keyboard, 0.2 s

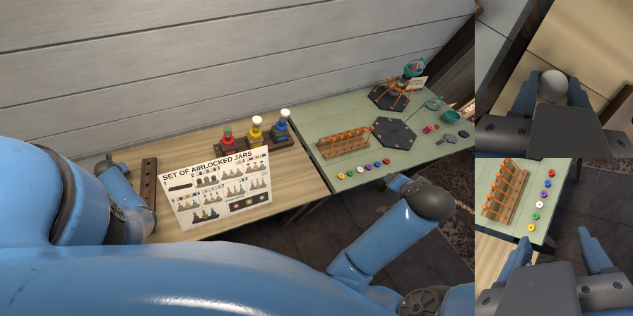R 515 571 235, 46 74 48, 71 1 -70, 68. L -570 868 415, -28 90 33, 77 0 64, 43. Base. Camera 887, 0 86 51, 100 0 0

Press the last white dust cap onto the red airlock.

L> r6 x11
